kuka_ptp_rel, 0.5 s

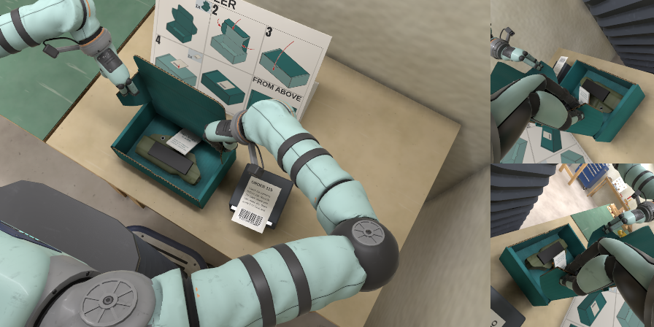R joints 61 64 -84 103 125 -48 -51, 386 -173 191, 2 -1 -100, -10 99 -1, 0, tips 13 30 103, 18 38 104, 4 42 102. L joints 41 32 -41 88 112 -96 -35, 415 78 193, 2 0 -100, 32 95 0, 0, tips 13 -33 103, 18 -42 104, 4 -45 102. Torso joints 408. Camera 105 -354 1050, 30 13 -95, 42 -91 1

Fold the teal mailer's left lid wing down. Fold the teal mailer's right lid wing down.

R: PTP_REL {A1 2.69, A2 2.39, A3 -8.25, A4 11.42, A5 -42.21, A6 19.90, A7 42.45}
L: PTP_REL {A1 -7.85, A2 0.67, A3 1.23, A4 12.88, A5 -20.64, A6 12.60, A7 16.09}
SET_torso({t1 -0.9})
